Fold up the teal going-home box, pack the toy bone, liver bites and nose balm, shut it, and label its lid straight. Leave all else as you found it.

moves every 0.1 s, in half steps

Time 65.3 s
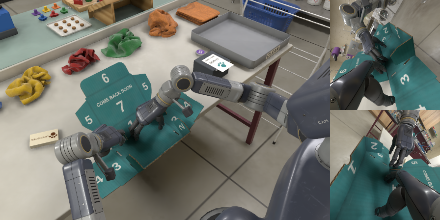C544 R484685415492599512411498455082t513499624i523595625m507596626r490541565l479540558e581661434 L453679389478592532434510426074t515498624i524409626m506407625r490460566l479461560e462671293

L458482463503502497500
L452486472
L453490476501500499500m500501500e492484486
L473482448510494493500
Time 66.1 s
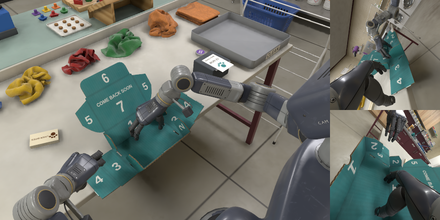C544 R484685415492599512411498455082t513499624i523595625m507596626r490541565l479540558e581661434 L445673360485586548445533423073t515498624i524409626m506409625r490460566l479461560e473681274

L537530410524488479500e605576461
L550552428526488477500e625580484
L558570451526490475500
L560582475526492472500
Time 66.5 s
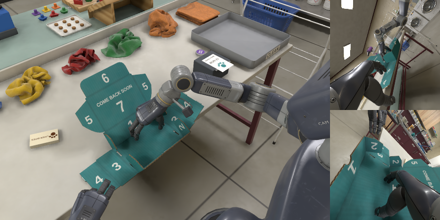C544 R484685414492599512411498455082t513499624i523595625m507596626r490541565l479540558e581661434 L456685346495577564460557429073t515498624i524409626m506409625r490460566l479461560e500699271

L558588496527492470500
L549592516530494468500
L538590533531496466500
L510580547533498465500
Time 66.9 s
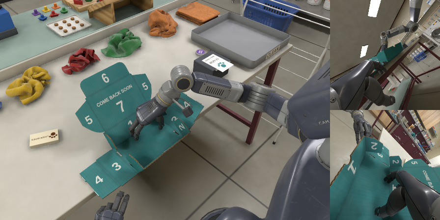C544 R484685415492599512411498455082t513499624i523596625m507596626r490541565l479540558e581661434 L466704352509558581481581444073t515498624i524409626m506409625r490460566l479461560e526707288

L484562555531500466500
L481536535516500479500
L494512511504498493500
hold
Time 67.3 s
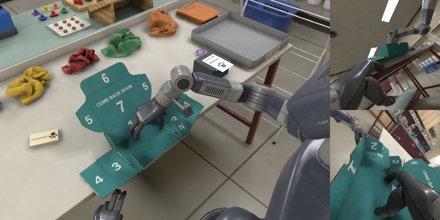C544 R484685415492599512411498455082t513499624i523595625m507596626r490541565l479540558e581661434 L464710358515546587492589454073t515498624i524409626m506409625r490460566l479461560e524707287

hold
L487496513
L476488521
L473456504
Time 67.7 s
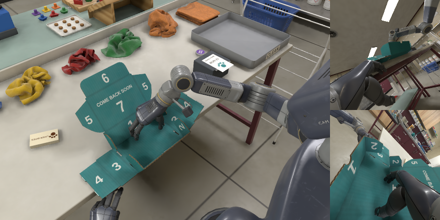C544 R484685415492599512411498455082t513499624i523595625m507596626r490541565l479540558e581661434 L460708360515547587492588454073t515498624i524409626m506409625r490460566l479461560e520706285

L475424486t500499500e468492476
L480420489497502500500m500501500
L489434500496502501500
L491442508496502501500t500494500i500502500m500503500r500500499l500500499
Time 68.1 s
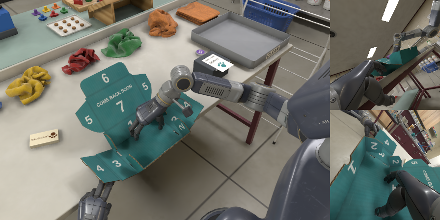C544 R484685415492599512411498455082t513499624i523595625m507596626r490541565l479540558e581661434 L456692359516549586491587452072t515497624i524409626m506411625r490460566l479461560e513704280

L491440508496504501500t500497500i500503500r499500500l501500500
L496430516492512503500t500495500i500502500
L503422525486522503500t500489500i500506500m500506499r500500498l500500498
L517426542484522504500t501478498i499509499m500511498r500500497l500500497e407458480
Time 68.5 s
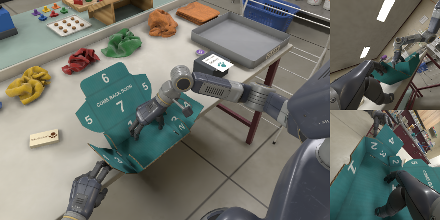C544 R484685415492599512411498455082t513499624i523595625m507596626r490541565l479540558e581661434 L456676363525557579483582446057t515488624i524416626m506415625r490460565l479461559e499699275

L531432557483520506500t501477497i499511499m500513498l501500497
L539450568484522507500t500504500i500499500m500500501r500500502l500500502
L545470574484528507500t499510502i501497501m500498502r500500502l500500502
L545494571484534507500t499512502r500500502
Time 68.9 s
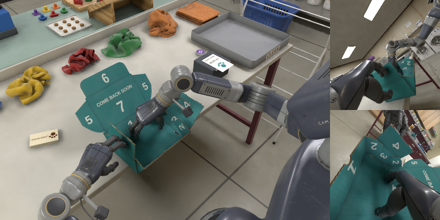C544 R484685415492599512411498455082t513499624i523595625m507596626r490541565l479540558e581661434 L465667378536568564467573441048t515483625i523422625m506420625r490460565l478461559e480689278

L541510561486536508500t500504500i501497500r500500501l500500501e439454546
L524510535493522507500i501498500
L506502506500504503500t500503500i501495500m500498500
L485494473507482496500t500503500i501494500
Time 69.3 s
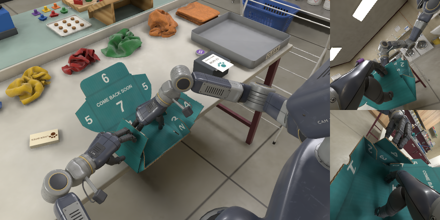C544 R484685415492599512411498455082t514499624i523595625m507596626r490541565l479540558e581661434 L469668382541571557458570442052t515486624i524420625m506419626r490460566l478461560e472683284

L469488452511468492500t500503500i500494500m500497500
L463498446511472494500t500502500
L466512452507484496500t500502500i500496500e537522472
L468520456506488497500i500498500e528514477
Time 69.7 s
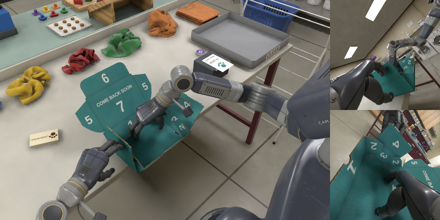C544 R484685415492599512411498455082t513499624i523595625m507596626r490541565l479540558e581661434 L461669372532565569473576441058t515489624i524414625m506417626r490460566l478461560e482690276

L468522459506490497500t500502500i500498500m500499500e528514483
L476532465504492499500i499500500e527516490
L485544473501494499500i500501500m500498500
L489550477501496499500i500502500
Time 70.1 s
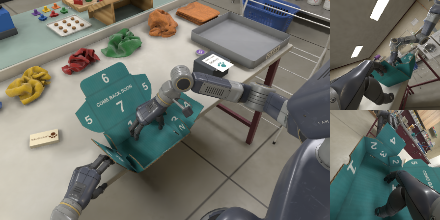C544 R484685415492599512411498455082t513499624i523595625m507596626r490541565l479540558e581661434 L456677364529562573477578442060t515490624i524414625m506416626r490460566l478461560e489694274

R504518501 L487540479499494499500t500503500i500499500m500497500
R504506501 L480492472482486501500
R506492503499500499500t502502501i500497501m500496500 L478442466465478501500t500504500i500497500m500496500
R514480506493496501500t501507501i500494501m500494500r500500499l500500499 L487416470459474501500t500503500i500497500e449446449
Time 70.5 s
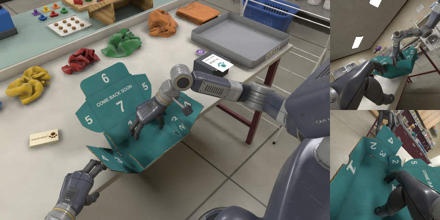C544 R484684415493599511411498454079t515500625i524594626m507594625r490541565l479540558e581661434 L451673358520574564486567427066t515494624i524412625m506412626r490460566l478461560e489692269

R521468510489492506500t500513501i500491501m500491500r500500497l500500498 L503410483459472501500t500504500i500497500m500496500e439430450
R525468511486492506500t501523500i499488501m500488499 L524420502460474503500t500504500i500496500m500496500e437426464
R525472511484490504500t500500499i500498499m500498500r500500502l500499502 L541436521465476501500t500504500i500496500m500496500e435424480
R524474513484490504500t500501499i500499499m500498499r500500502l500500502 L551460537466476500500t500504500i500496500m500496500e435422497
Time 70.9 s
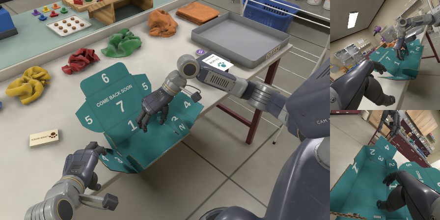C544 R489677417488599499415490449056t515514625i523585626m507585625r490540564l479539558e585661435 L456657358508590542501542409075t515498625i524408625m506408626r490460566l478461560e475676261

R521474513484490504500t499491499m500502500r500500502l500500502 L556480545467476501500t500504500i500496500m500496500e435420514
R521476516484490504500r500500501l500500501 L561494550467476501500t500504500i500496500m500496500e435416534
R523476517484490504500t500499500i500497500m500498501 L562504554466474500500t500504500i500496500m500496500e432410556
R521480521484492504500t500506500m500498500 L562514557466472500500t500504500i500496500m500496500e437404585
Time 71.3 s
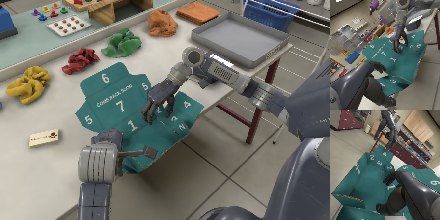C544 R494672420486598486419481444061t515509624i523584625m507585625r490540566l478539559e588662435 L469657369501598517519517403085t515503624i524403625m506403626r490460566l478461560e460656268

R521484524484490504500t500504500i500497500m500497500 L562522560465472501500t500504500i500496500m500496500e447404612
R518488527484490504500t500507500i500497500m500497500 L561530561462470501500t500504500i500497500m500496500e463410636
R517492528484490504500t501515498i500491500m500492499r500500497l501501498 L559536560460468503500t501504500i500496500m500496500e484422651
R514500528486490503500t500500499i500499500m500498500r500500501l501500500 L558542558460468503500t501503500m500496500e506436654
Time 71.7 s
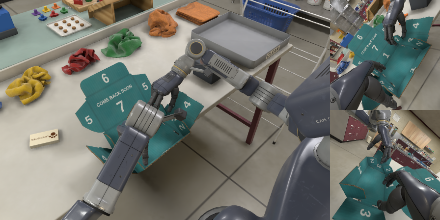C544 R497669426484595473425471441043t515520624i523578625m507579625r490540564l479539558e588662435 L481665381499599487541489409095t515508624i524397625m506398626r490460566l478461560e451636297

R511506528486490503500t500509499i500494500m500494499r500500499l501500499 L555548555460468503500t500504499i500497499m500496500
R507516521486490503500t499497501i500498500m500498501r500500502l500500501 L545560548462470504500i500497499m500496500
R504522513486490503500t500506500i500495500m500497500r500500501 L535564538465472504500t500502499e541476603
R501514504t501515497i500491498m500493498r500500498l500500498 L520540520479482501500e528476560
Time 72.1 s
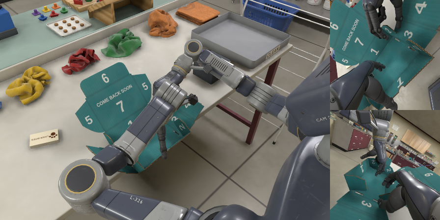C544 R498673431484591462430463439038t515522624i523575625m507576625r490540566l479539559e586663435 L490677391502591460560467427096t515511623i524394624m506394626r490460566l478461560e459629326

R501504499t500498500i501500500m500499500r500500501l500500501 L507510504494494500500e510492518
R501500496500500500500r500500501 Le501498501
Ri500505501
Rt500495501
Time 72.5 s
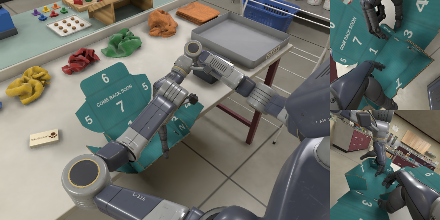C544 R499673430484591462430463439040t515520624i524575625m507575625r490540566l478539560e586663434 L491678390503591459561466428096t515512623i524394624m506394626r490460566l478461560e460627328

hold
hold
R501498496
hold
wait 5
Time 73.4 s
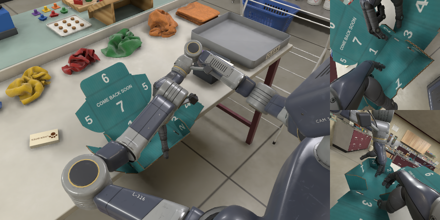C544 R499673430484591462430463439041t515519624i523575625m507575625r490540566l478539560e586663434 L491678391503591459561466428096t515512623i524394624m506394626r490460566l478461560e460627328

R500508500 L500514497
R499518504 L499526499
R500518503500498500500 L494520497500510500500
R501514499 L492510491499520499500
